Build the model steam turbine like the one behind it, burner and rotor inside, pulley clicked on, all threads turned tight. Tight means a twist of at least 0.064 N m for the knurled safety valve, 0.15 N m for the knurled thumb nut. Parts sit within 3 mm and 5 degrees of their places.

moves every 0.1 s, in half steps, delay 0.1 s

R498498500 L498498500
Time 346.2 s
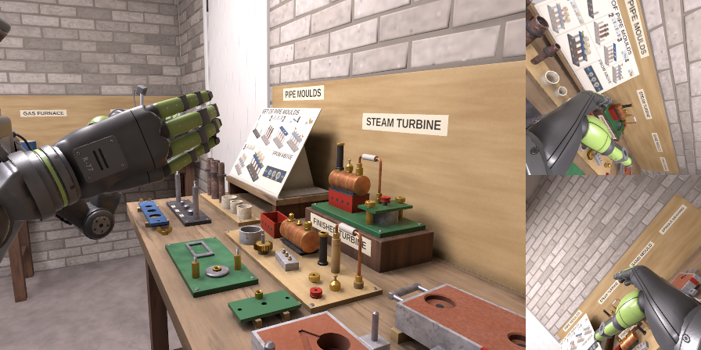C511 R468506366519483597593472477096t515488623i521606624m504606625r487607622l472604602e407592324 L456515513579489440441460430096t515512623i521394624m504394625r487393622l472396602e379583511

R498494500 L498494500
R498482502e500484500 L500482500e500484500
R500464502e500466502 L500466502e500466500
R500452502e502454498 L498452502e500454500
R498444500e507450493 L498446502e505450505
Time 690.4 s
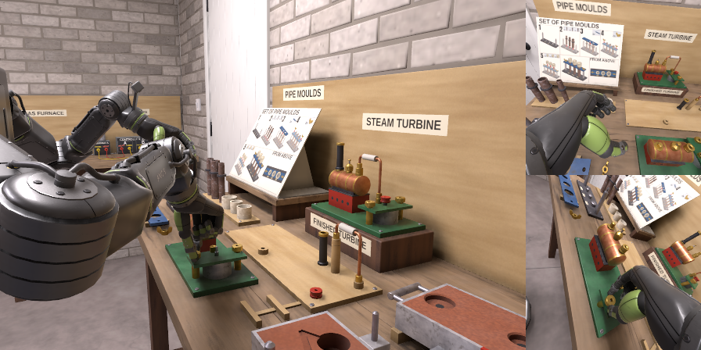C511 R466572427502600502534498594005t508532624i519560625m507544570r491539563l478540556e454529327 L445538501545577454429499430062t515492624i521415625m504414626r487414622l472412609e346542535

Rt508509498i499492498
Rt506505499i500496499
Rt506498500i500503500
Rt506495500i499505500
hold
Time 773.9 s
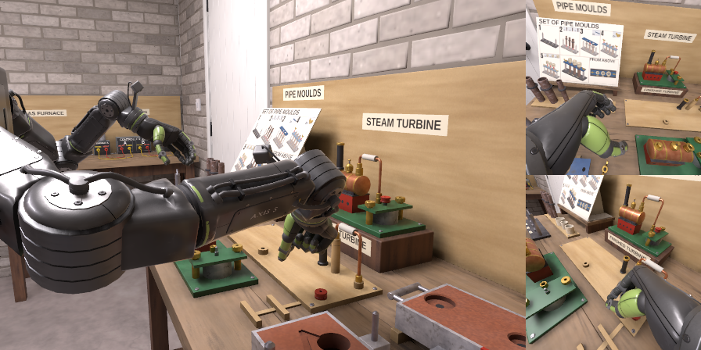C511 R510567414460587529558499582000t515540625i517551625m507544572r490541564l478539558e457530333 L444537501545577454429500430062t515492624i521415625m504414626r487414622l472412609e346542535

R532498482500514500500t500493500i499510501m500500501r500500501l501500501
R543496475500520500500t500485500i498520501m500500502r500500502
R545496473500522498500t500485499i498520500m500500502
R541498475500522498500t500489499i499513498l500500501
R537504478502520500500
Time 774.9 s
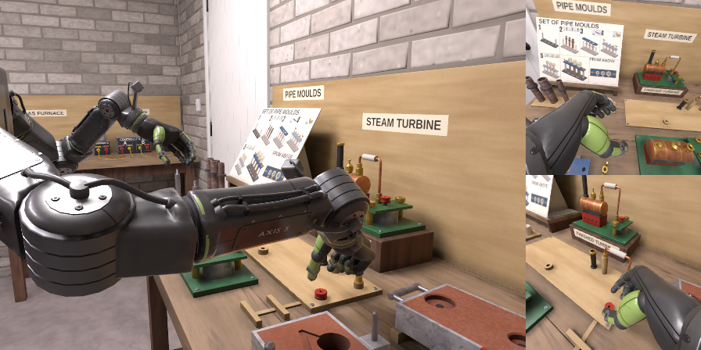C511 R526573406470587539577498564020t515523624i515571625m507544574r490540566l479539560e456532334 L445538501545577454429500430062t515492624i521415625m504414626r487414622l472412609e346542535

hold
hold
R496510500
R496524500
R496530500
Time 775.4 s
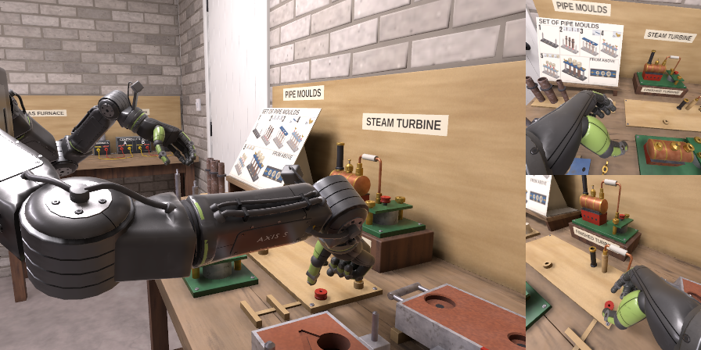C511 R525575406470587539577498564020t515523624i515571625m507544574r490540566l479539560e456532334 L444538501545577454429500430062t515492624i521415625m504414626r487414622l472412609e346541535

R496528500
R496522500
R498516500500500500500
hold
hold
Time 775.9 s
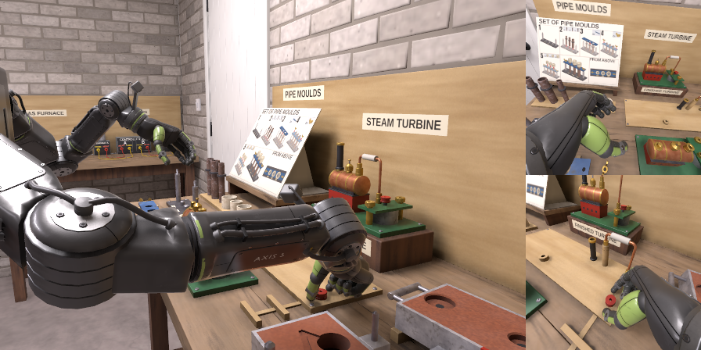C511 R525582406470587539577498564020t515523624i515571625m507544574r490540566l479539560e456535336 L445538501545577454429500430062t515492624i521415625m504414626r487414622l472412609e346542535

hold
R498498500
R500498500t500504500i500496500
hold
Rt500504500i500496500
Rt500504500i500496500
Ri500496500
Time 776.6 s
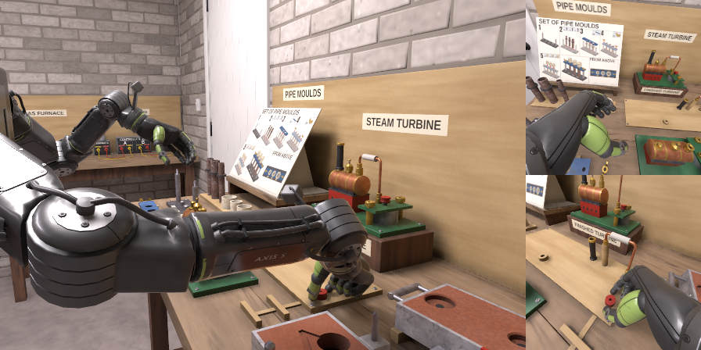C511 R526582406470587539577498564014t515526624i515567625m507544574r490540566l479539560e456535336 L445538501545577454429500430062t515492624i521415625m504414626r487414622l472412609e346542535

Rt500503500i500495500
Rt500503500i500495500
Rt500501500i500499500
Rt500504499i501496499
Rt501510498i502490497m500500497r500500497l500500497
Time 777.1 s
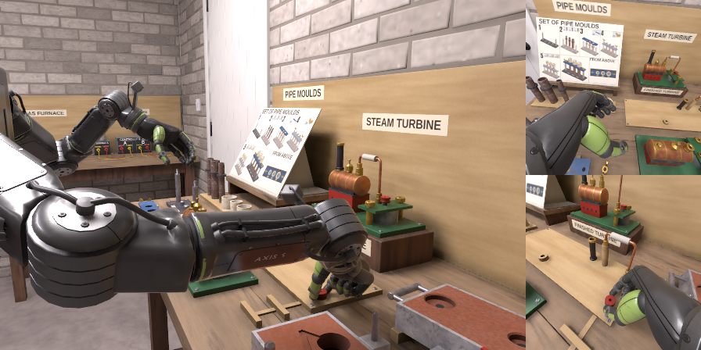C511 R526582406470587539577498564010t515529624i515563626m507544574r490540566l479539560e456535336 L445538501545577454429500430062t515492624i521415625m504414626r487414622l472412609e346542535

R498496500t501514496i502486495l501500497
R498480500m500500497r500500497
R494460501500498500500t501514496i502486496m500500497r500500497l501501498
R475450511500496500500i502487496m500500497l501500498
R453452523500494500500m500500497r500500497l500500498e494480469
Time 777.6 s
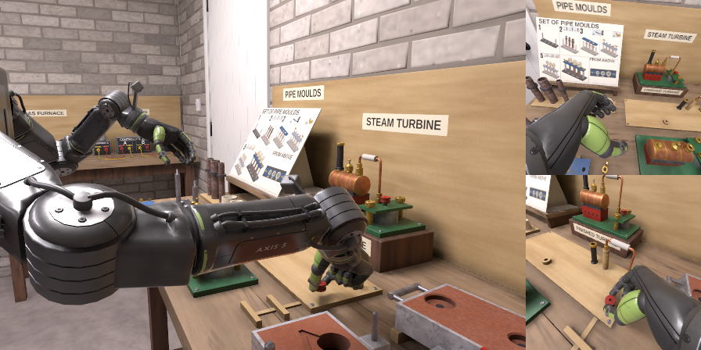C511 R525576407469587539576498564007t515530624i515561625m507544570r490540562l479540556e456534335 L445538501545577454429500430062t515492624i521415625m504414626r487414622l472412609e346542535

R432458532500490500500m500500497r500500497l500500498
R421460539500488500500
R414466542500486502500m500500497r500501498l500501498
R414470542500484502500
R414476542500484500500m500500497r500501498l500501498
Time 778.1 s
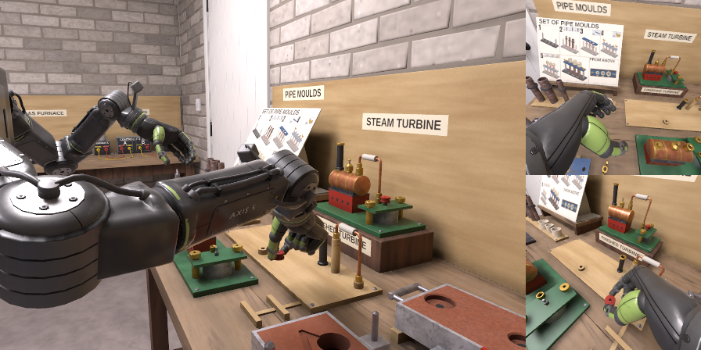C511 R505566417465587535569499572007t515530624i515561625m507544565r490540558l479540553e453530327 L444538501545577454429500430062t515492624i521415625m504414626r487414622l472412609e346542535

R416478542502486500500
R423482539502488502500
R430488534500488502500m500501499r499502499l500501499
R438494529500490500500
R449500526500494500500
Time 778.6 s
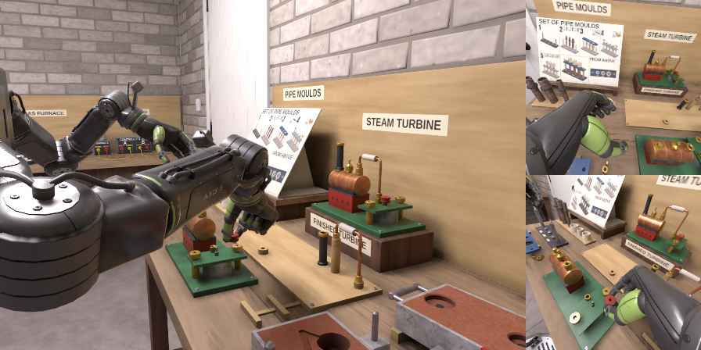C511 R484562427461587531560499580008t515530624i515561625m507545563r490542556l478542551e453530326 L444538501545577454429500430062t515492624i521415625m504414626r487414622l472412609e346542535

R462510518500496500500e502502504
R473516511502496500500
R487514505
R496510502
R500504500
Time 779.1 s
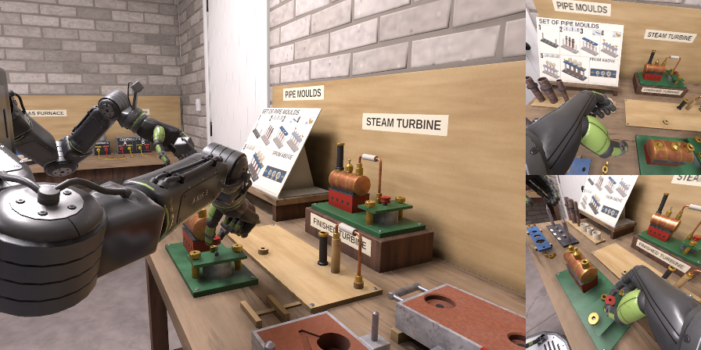C511 R476566431460587530557498582008t515530624i515561625m507545563r490543556l478542551e452532326 L444538501545577454429500430062t515492624i521415625m504414626r487414622l472412609e346542535

R498502498
R498500498
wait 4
R500500500
R500500502
R498504502
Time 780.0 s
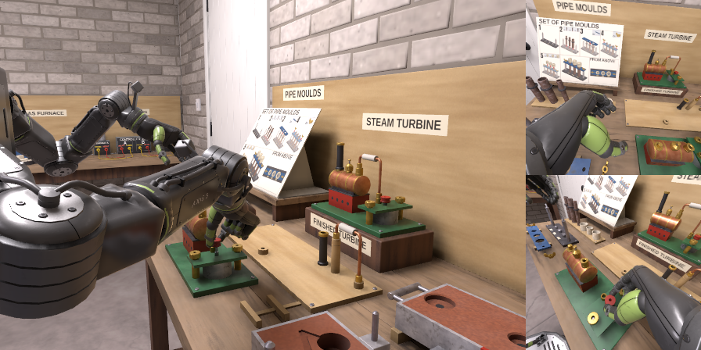C511 R477566431460587530557498582008t515530624i515561625m507545563r490543556l478542551e452532326 L444538501545577454429500430062t515492624i521415625m504414626r487414622l472412609e346542535

R498506500
R498506500
R498506500
R498506498
R498506498
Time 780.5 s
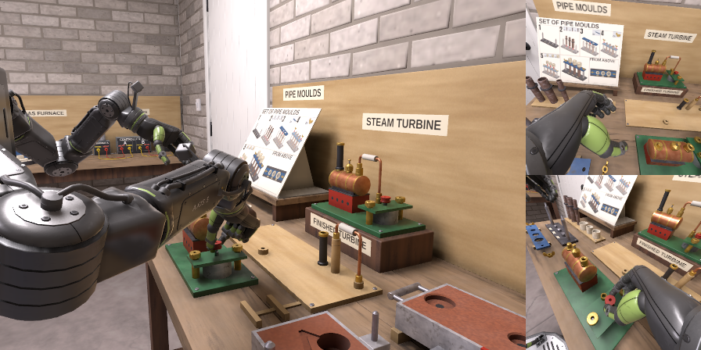C511 R477568431460587530557498582008t515530624i515561625m507545563r490543556l478542551e452533327 L444538501545577454429500430062t515492624i521415625m504414626r487414622l472412609e346542535

hold
hold
hold
Rt500507498i501493498
Rt500501500i500499500
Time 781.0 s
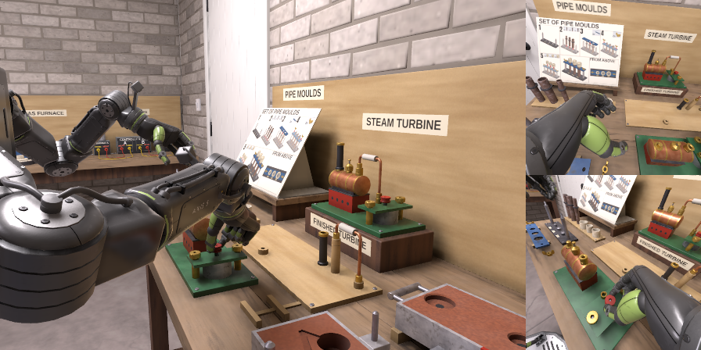C511 R477569431460587530557498582008t515530624i515561625m507545563r490543556l478542551e452533327 L444538501545577454429500430062t515492624i521415625m504414626r487414622l472412609e346542535

Rt500498500i500502500
Rt500496500i500504500
Rt500496500i500504500
Ri500504500m500500501
Rt500499500m500499505r500499502l500499501
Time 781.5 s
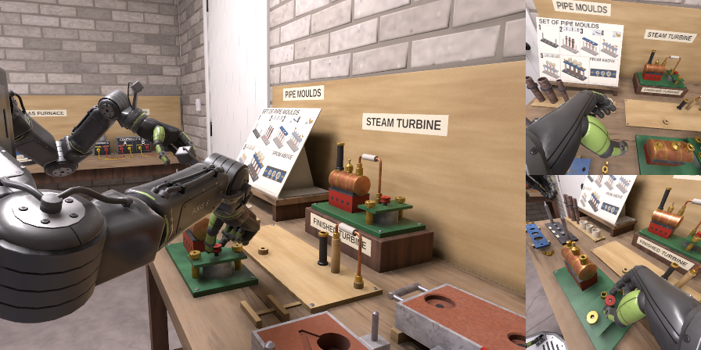C511 R477569431460587530557498582015t515526624i515566626m507545563r490543556l478542551e452533327 L444538501545577454429500430062t515492624i521415625m504414626r487414622l472412609e346542535

Rm500498507r500498506l501498505
R498494500m499498508r500499505l500498504
R498484498m499500503r500499503l501498506
R498480498m500500502r500498503
R496480498m500500502r500498503l501500504
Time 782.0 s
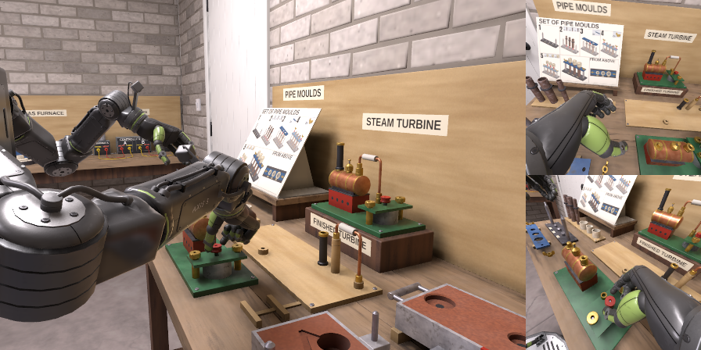C511 R477567431460587530557498582015t515525624i515568626m506543570r490541561l478539557e452533327 L445538501545577454429500430062t515492624i521415625m504414626r487414622l472412609e346542535

R496486498m500500502r500499503
Rm500500502
Rm500501502r500501501
R500498500t500505500i500495500r500501502
Rr500501501
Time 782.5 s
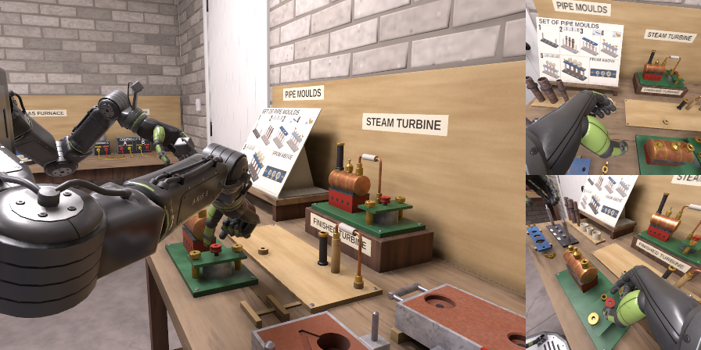C511 R476565431460587530557498582015t515525624i515568626m506543573r490540565l479539559e452532326 L444538501545577454429500430062t515492624i521415625m504414626r487414622l472412609e346542535

Ri500495500
Rt500504500i500494500
Rt500504500i500494500
Rt500504500i501494500
Rt500504500
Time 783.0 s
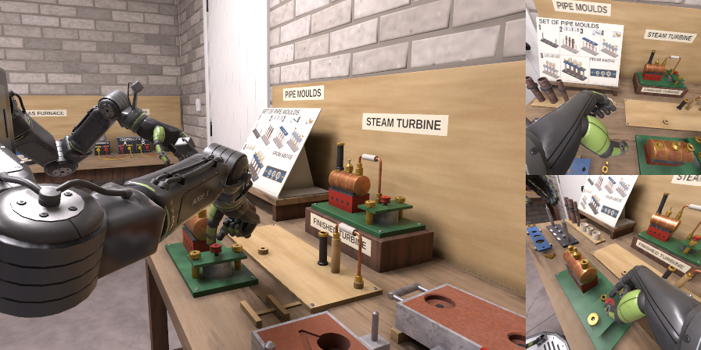C511 R477565431460587530557498582004t515533624i516559626m506544574r490540566l479539559e452532327 L444538501545577454429500430062t515492624i521415625m504414626r487414622l472412609e346542535

Rt499504500i500498500
Rt500503499i500496499
Rt500502500i499500500
Ri500501500
hold
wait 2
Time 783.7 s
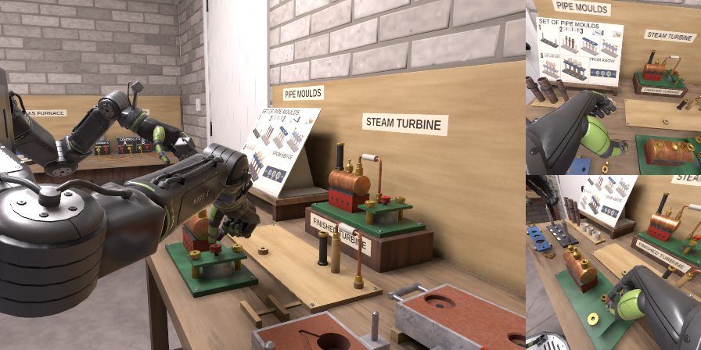C511 R477565431460587530557498582000t515537624i516556626m506544574r490540566l479539559e452532327 L444538501545577454429500430062t515492624i521415625m504414626r487414622l472412609e346542535

R498502500
R498508500
R498510500
R498510498
R498510498
R498514498
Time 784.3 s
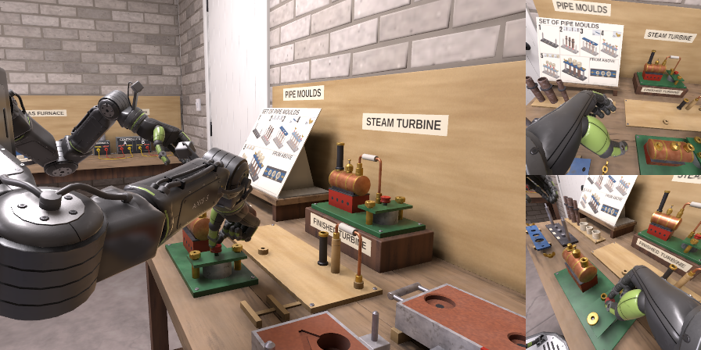C511 R477567431460586530557498582000t516537624i516556626m506544574r490540566l479539559e452533327 L444537501545577454429500430062t515492624i521415625m504414626r487414622l472412609e346542535

R496518498t499500500
R496522498t498500500
R496526498
R500498500500500500500t497501500i499501500
R498498500498500500500t496501500
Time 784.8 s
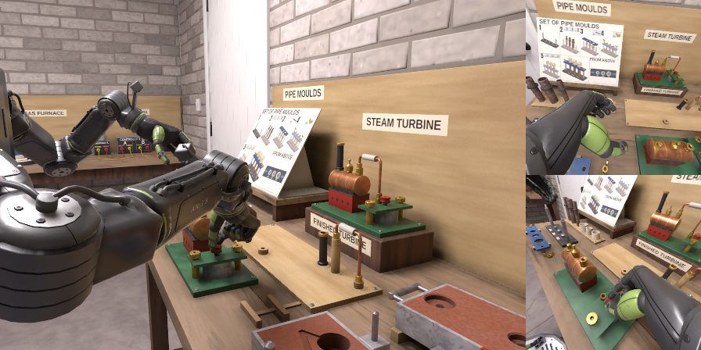C511 R477568431460586531558497582000t517537625i517556625m506544574r490540566l479539559e452533327 L444537501545577454429500430062t515492624i521415625m504414626r487414622l472412609e346542535

R498500500
hold
Rt497501499
hold
R496500498
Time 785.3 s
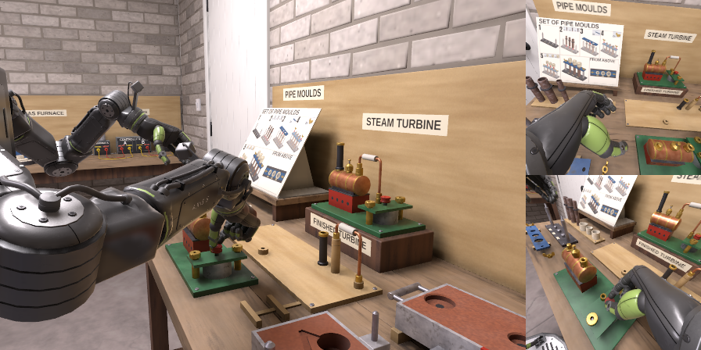C511 R477567431460586531558497582000t515537625i516557625m506544574r490540566l479539559e452533327 L444538501545577454429500430062t515492624i521415625m504414626r487414622l472412609e346542535

R496496498498500502500
R498492498
R498490500t498500500i500499500
R498490500t501493500i499506500
Rt502488501i499511500
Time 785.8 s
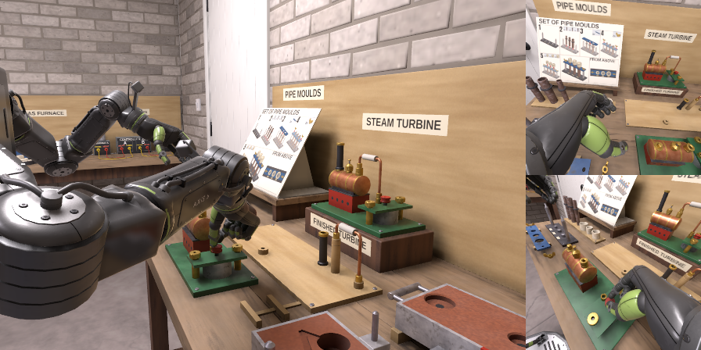C511 R477566431460586530558499582000t513537624i516558625m506544574r490540566l479539559e452532327 L445538501545577454429500430062t515492624i521415625m504414626r487414622l472412609e346542535

R498496498i499511500
Rt501493500
hold
hold
hold
R498508500
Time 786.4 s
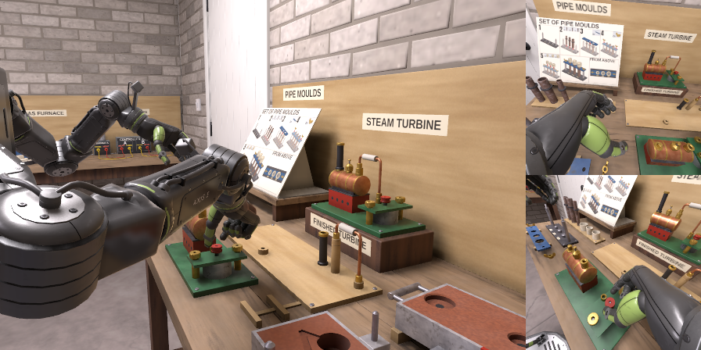C511 R477566431460586530558499582015t515525624i515568625m506544574r490540566l479539559e452532327 L444538501545577454429500430062t515492624i521415625m504414626r487414622l472412609e346542535

R498516500
R498518500
R498514500
R498508500
hold
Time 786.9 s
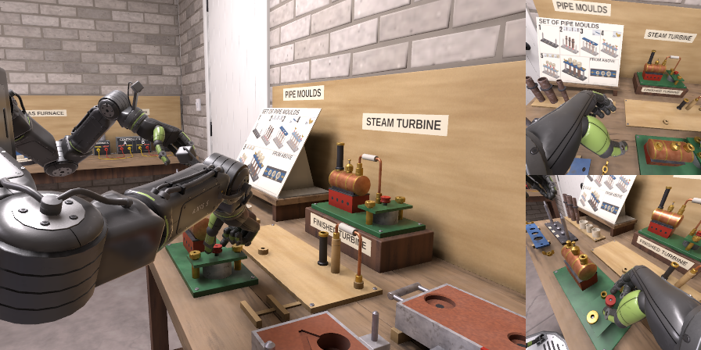C511 R477570431459586530558499582016t515525624i515568625m506544574r490540566l479539559e452534327 L444538501545577454429500430062t515492624i521415625m504414626r487414622l472412609e346542535

hold
Rt500505500i500495500
hold
Ri500494500
Rt500504500i501494500
Rt500501500i500499499
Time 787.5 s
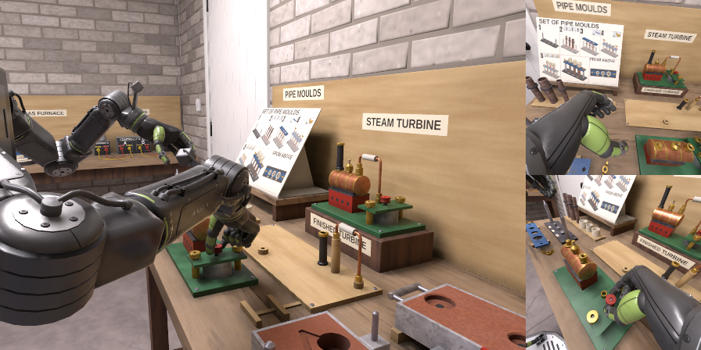C511 R477570431460586530558499582009t515529624i515564626m506544574r490540566l479539559e452534327 L444538501545577454429500430062t515492624i521415625m504414626r487414622l472412609e346542535

Rt501504499i501494498
Rt501510497i501490496m500500497r500500497l500500498
Rt501514496i502486496
Rm500500497r500500497l501500497
Rm500500497r500500497
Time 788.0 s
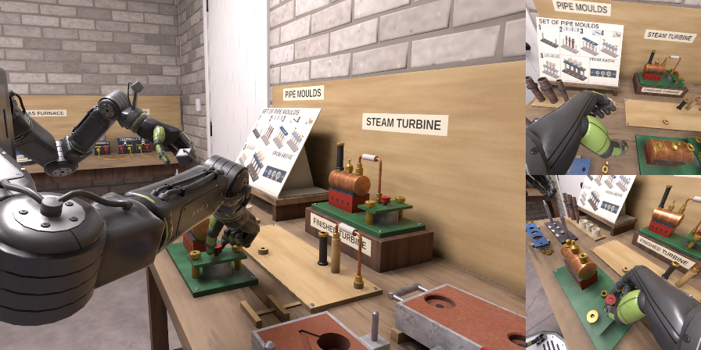C511 R477570431460586530558499582007t515530624i515562625m506544572r490540564l479540558e452534327 L445538501545577454429500430062t515492624i521415625m504414626r487414622l472412609e346542535

Rm500500497l501501498
Rm500500497r500500497l500500498
hold
R498496498t502514496m500500497r500501497l500500498
R498492498
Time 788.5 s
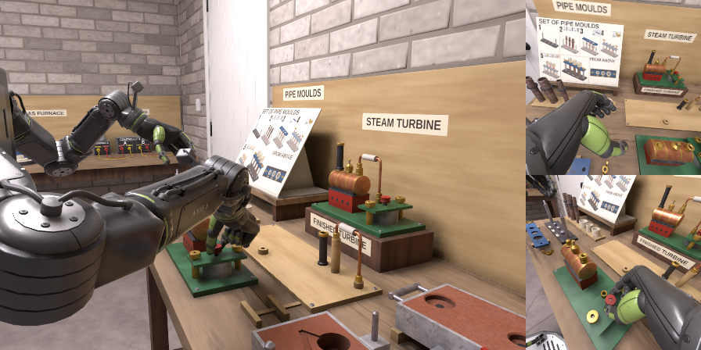C511 R477570431460586530558499582007t515530624i515561625m507544568r490540560l479540555e452534327 L444538501545577454429500430062t515492624i521415625m504414626r487414622l472412609e346542535

R498490500m500500497r500501498l500501498
R498492500
Rm500501497r500501498l500501498
hold
R500496498
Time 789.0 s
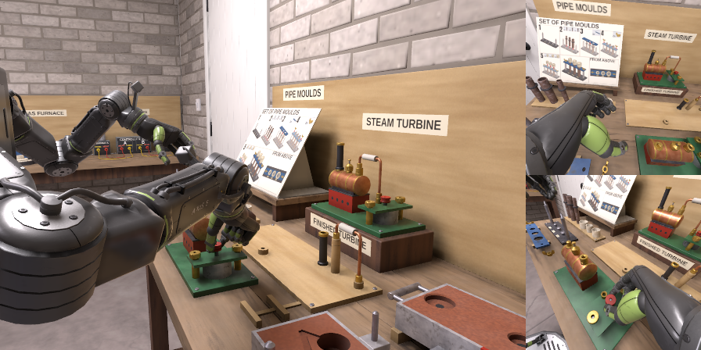C511 R476569431460586530558499582008t515531624i515561625m507545563r490542556l478541551e452534327 L444538501545577454429500430062t515492624i521415625m504414626r487414622l472412609e346542535

Rr499502499l500501499
hold
hold
R498502500
R498508500
hold
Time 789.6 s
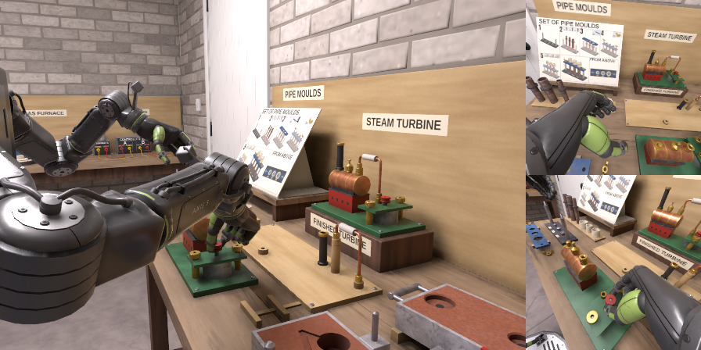C511 R477570431460586530558499582008t515531624i515561625m507545563r490543555l478542551e451534327 L444538501545577454429500430062t515492624i521415625m504414626r487414622l472412609e346542535

hold
hold
Rt501507498i501494498
Rt500499500i500499500
Rt500498500i500502500
Rt500496500i500504500
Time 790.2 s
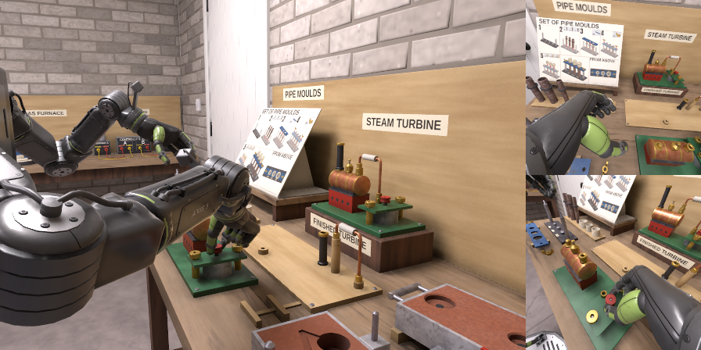C511 R477570431460586530558499582009t515529624i515563626m507545563r490543555l478542551e451534327 L444538501545577454429500430062t515492624i521415625m504414626r487414622l472412609e346542535

Rt500495500i500507500m500500502r500499502l500499501
Rm500497504r501496504l501497503
Rt500498500i500503500m500498507r500499505l501498506
Rm500499508r500499503l501499504
R498484500r500500506l500500502
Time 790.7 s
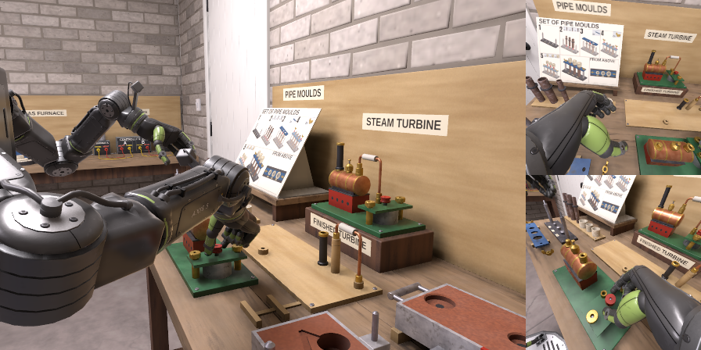C511 R477570431460586530558499582016t515524624i515569625m507543568r490541560l478540555e451534327 L444538501545577454429500430062t515492624i521415625m504414626r487414622l472412609e346542535

R498460500m499501504l500500502
R492450497497494494500r500500504
R484462496490488483500m500500502r500500502
R476478495486484478500t500503500i500497500m500500501l501499502
R472490495487480476500t501507499i501492499m500500499r500500499l501500501
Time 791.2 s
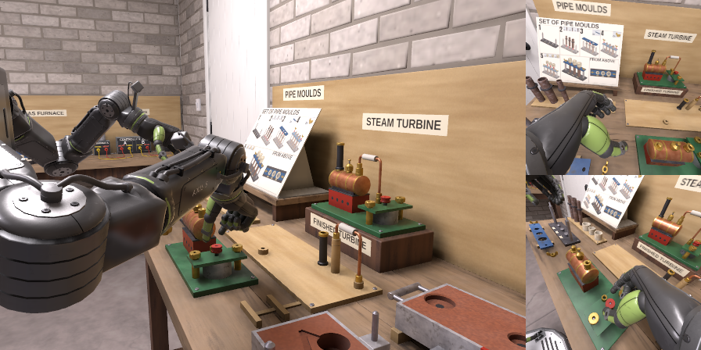C511 R475562430465591523553498585017t515524624i515569625m506543574r490540566l478540558e454530327 L444538501545577454429500430062t515492624i521415625m504414626r487414622l472412609e346542535

R475496493487480474500t500503500i500497500m500501500r500499500l501500502
R475498493487480474500t499498500i499502500m500500501r500500501
R475500493487482474500r500500501
R477504493489484475500t500497500
R478506495492484479500
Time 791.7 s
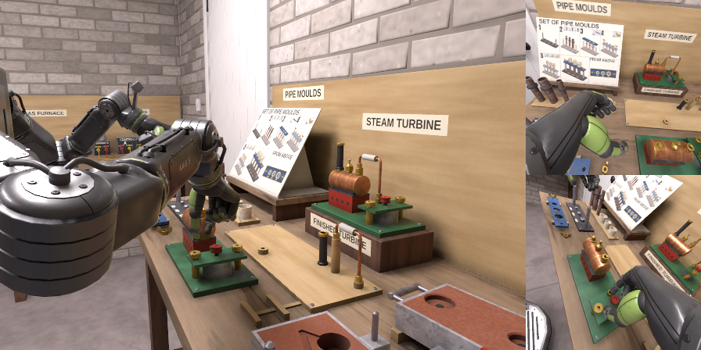C511 R469562428483598508538499593014t515526624i515568625m506544574r490540566l479539560e455528328 L444538501545577454429500430062t515492624i521415625m504414626r487414622l472412609e346542535

R480506496494486481500
R484510496496490483500
R489516495497492490500
R494516497497494494500
R496514498
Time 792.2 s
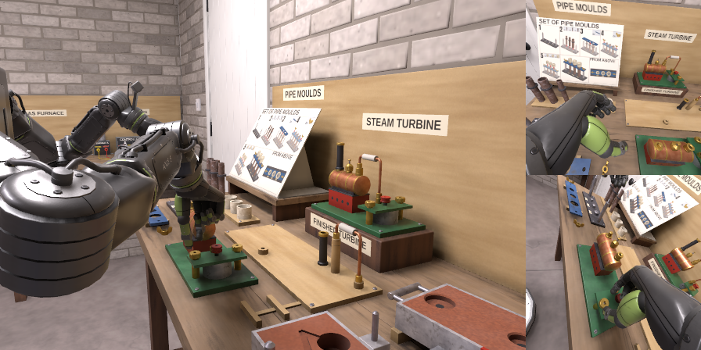C511 R466566427500600501526499596015t515525624i515568625m506543574r490540566l479539560e454529328 L444538501545577454429500430062t515492624i521415625m504414626r487414622l472412609e346542535

R498510500
hold
R498500500
hold
hold
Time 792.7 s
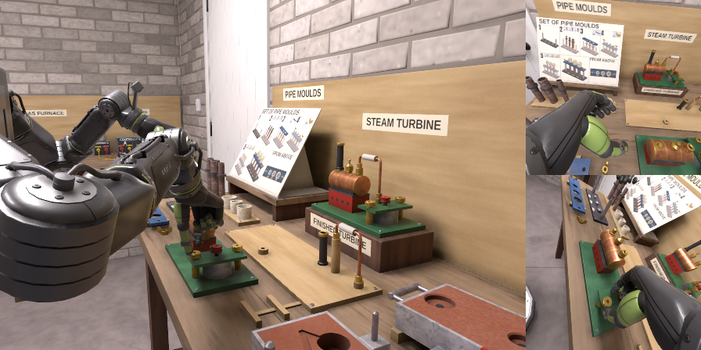C511 R466568427501600501526499597015t515525624i515568625m506543574r490540566l479539560e454530328 L444538501545577454429500430062t515492624i521415625m504414626r487414622l472412609e346542535

R498498498
hold
R498502498t500502500i500497499
R498512498t500507499i501492498m500500498r500500498l500500498
R498516498500500498500t500502500i500497500m500500499r500500499l500500499
R500514498t500498501i500503501m500500501r500500501l500499500
R498510500m500500501r500500501l500500501
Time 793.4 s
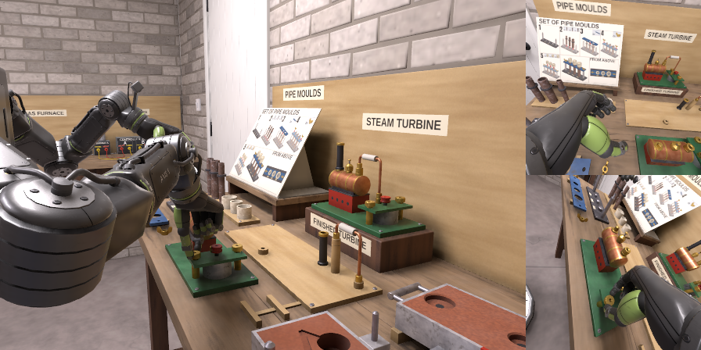C511 R466571427501600501526499597011t515528624i515565625m506543574r490540565l479539559e453531327 L444538501545577454429500430062t515492624i521415625m504414626r487414622l472412609e346542535

R498504500l500500501
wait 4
R500498498
hold
hold
hold
Rt500507500i500495500
hold
Rt500507500i500495500
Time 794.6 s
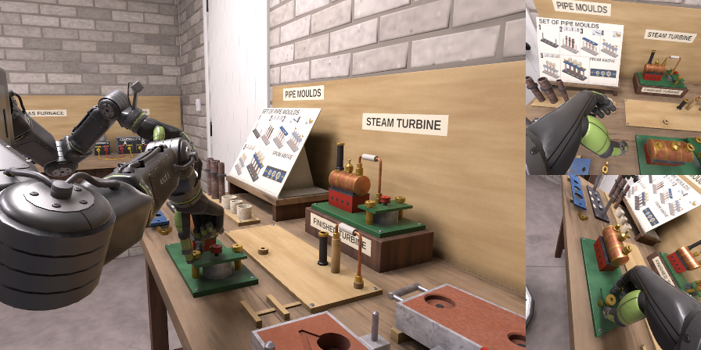C511 R466572427501600501526499597013t515527625i515567626m506543574r490540566l479539560e453531327 L444538501545577454429500430062t515492624i521415625m504414626r487414622l472412609e346542535

Rt500501500i500495500
Rt500504499i500497499
Rt501510497i501492497m500500498r500500498l500500498
Rt501515495i502487495m500500497r500500497l501500497
Rt501516495i502486496m500500497r500500497
Rm500500497r500500497l501501497
Rm500500497r500500497
Rm500500497r500500497l500500498
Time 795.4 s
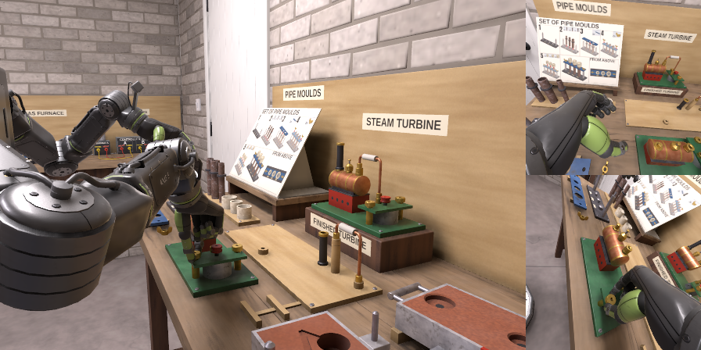C511 R466572427501600501526499597006t515532625i515562625m507544570r490540562l479540556e453531327 L444538501545577454429500430062t515492624i521415625m504414626r487414622l472412609e346542535

Rm500500497r500500497l500500498
hold
Rm500500497r500501497l500501498
hold
Rm500500497l500501498
Rr499501499
hold
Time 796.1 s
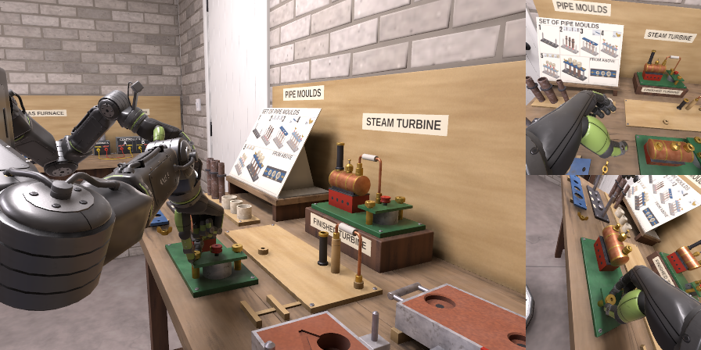C511 R466572427501600501526499597006t515532625i515562625m507544564r490541557l478541551e453531327 L444538501545577454429500430062t515492624i521415625m504414626r487414622l472412609e346542535

Rm500501498r499501499l500501499
hold
hold
Rr500501499
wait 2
Rt501508498i501493498m500500501r500499501l500500501
Rt500496500i500504500m500500502r500499502l500499502
Rt498495500i501505500m500500503r500499503
Rt494497500i506503500l501499502
Rt489502500i511498500m500500502r500500502
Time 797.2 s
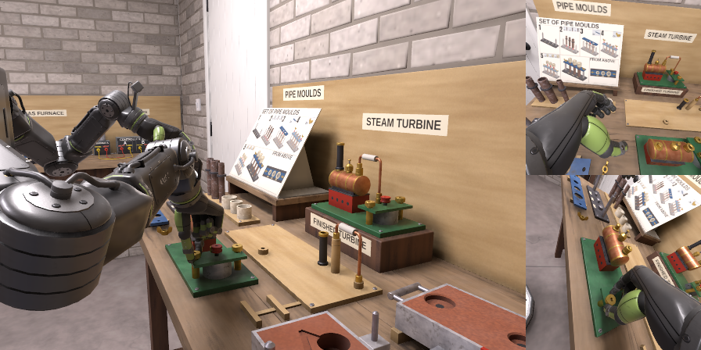C511 R466572427501600501526499597012t514528625i516566625m507545565r490541558l478541552e453531327 L444538501545577454429500430062t515492624i521415625m504414626r487414622l472412609e346542535

Rt487506500i512494500m500499502r500500502l501500502
Rt491507500i508493500
Rt500509500i501491499m500500502
Rt509513499i495488497r500500501
Rt512515497i493486495
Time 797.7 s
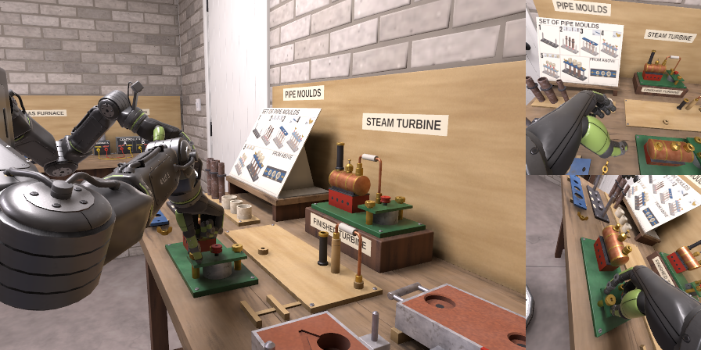C511 R466572427501600501526499597000t502536625i528557625m507544567r490541560l478541555e453531327 L444538501545577454429500430062t515492624i521415625m504414626r487414622l472412609e346542535

Rt513509499i494490497l500500501
Rt513509498i495490496
Ri495490496m500500501r500500501
Rt514511497
Rt515512497i495489495
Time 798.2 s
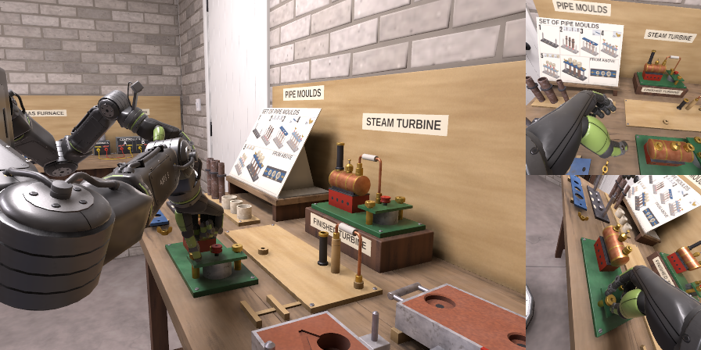C511 R466572427501600501525499597000t503536624i525558626m507544568r490541561l478541555e453531327 L444538501545577454429500430062t515492624i521415625m504414626r487414622l472412609e346542535

Rt515512496
Rt515513495i496487494
hold
hold
Rt509496501i497502500
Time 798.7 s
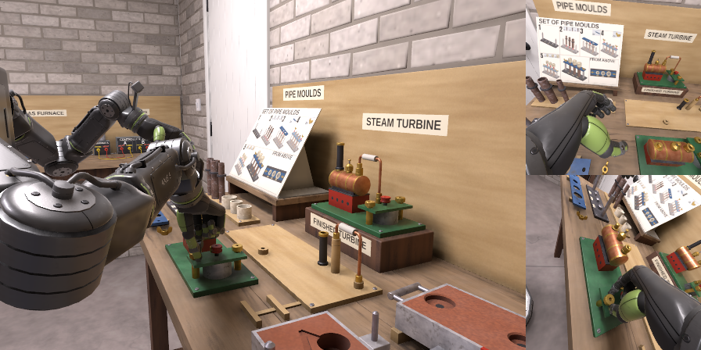C511 R467572427502600501526498597002t507536623i518560625m507544569r490541562l478541556e453531327 L445538501545577454429499430062t515492624i521415625m504414626r487414622l472412609e346542535

Rt509492501i498506500
Rt508493501i498506500
Rt500497500i503503500
Rt491500500i509500500
Rt486504500i512495500
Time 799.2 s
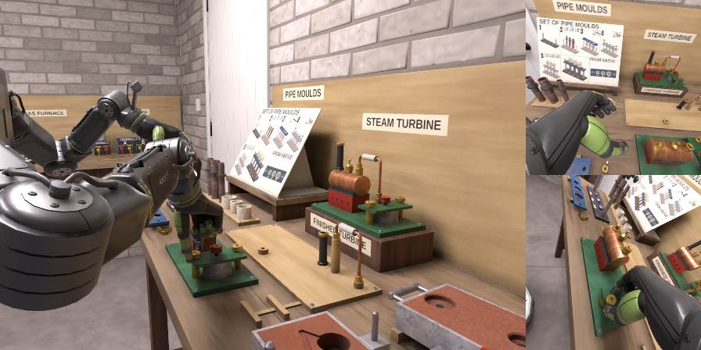C511 R465572427502600501526499597012t514528625i517566625m507545569r490541562l478541556e453531327 L444537501545577454429500430062t515492624i521415625m504414626r487414622l472412609e346542535

Rt487507500i511493500
Rt495509500i504492500
Rt505512499i497489498
Rt511515498i493486496
Rt514509499
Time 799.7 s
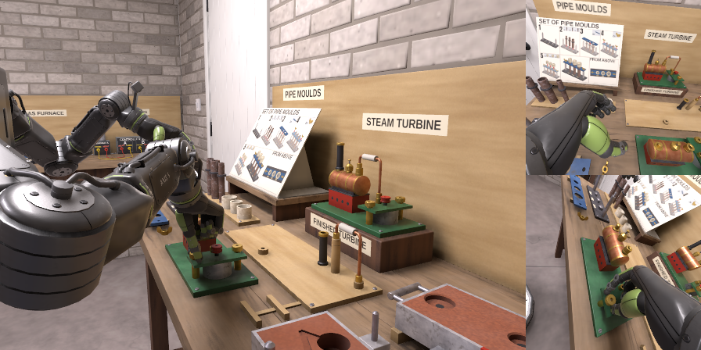C511 R466572427501600501526499597000t502537625i527557625m507545569r490541562l478541556e453531327 L444538501545577454429500430062t515492624i521415625m504414626r487414622l472412609e346542535

Ri495490496
Rt513509498
Rt514510497i495490495
Rt515511497i495489495
Rt515512496i495488495
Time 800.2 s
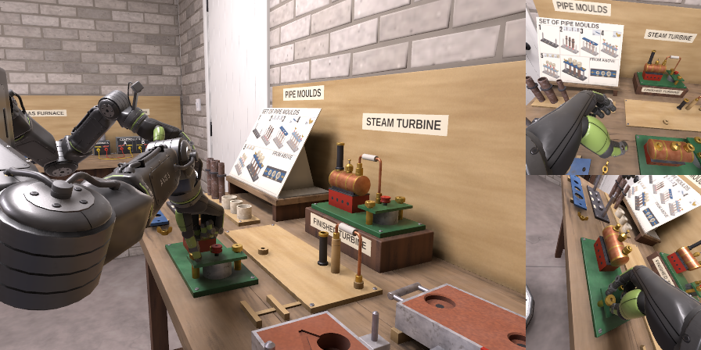C511 R466572427502600501526499597001t505536624i523559626m507545569r490541562l478541556e453531327 L445538501545577454429499430062t515492624i521415625m504414626r487414622l472412609e346542535

Rt514513496i496487495
Ri497486495
Rt514514496
Rt509512496i500486495
Rt509505498i500493497
